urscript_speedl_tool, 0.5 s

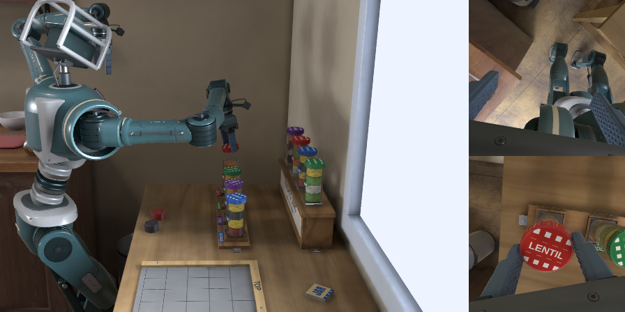R -4 572 1884, 19 98 9, 40 1 -92, 58. L -487 347 2110, 0 100 0, 52 0 -85, 110. Base. Camera 761, 1 31 95, 100 -2 0

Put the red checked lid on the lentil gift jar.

speedl(in_tool([-0.008, -0.004, 0.024, 0.00, 0.00, 0.00]), a=5) # right
rq_move(143) # right
speedl(in_tool([0.000, 0.000, 0.000, 0.00, 0.00, 0.00]), a=5) # left
rq_move(0) # left
set_base([0.000, 0.000, 0.000])
